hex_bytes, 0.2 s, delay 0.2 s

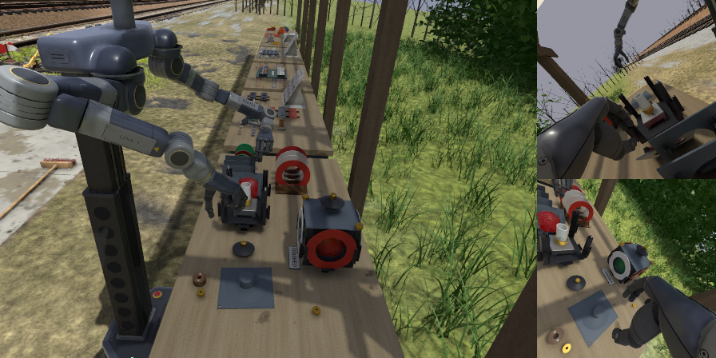R -98 540 785, 0 100 -1, 88 0 48, 58, tips 15 10 124, 24 83 125, 6 83 125, -10 40 66, -21 39 59. L -12 653 1357, -6 88 -48, 2 48 88, 19, tips 15 -30 125, 24 -64 126, 7 -64 125, -10 -41 66, -21 -39 59. Base. Camera 841, 2 48 87, 100 -5 0

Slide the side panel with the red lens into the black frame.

80080080080080080067780080080080080080080080080080080080080080080080285B88E81D7FA806CD2800800800800800800800800800800800800800800800800800800
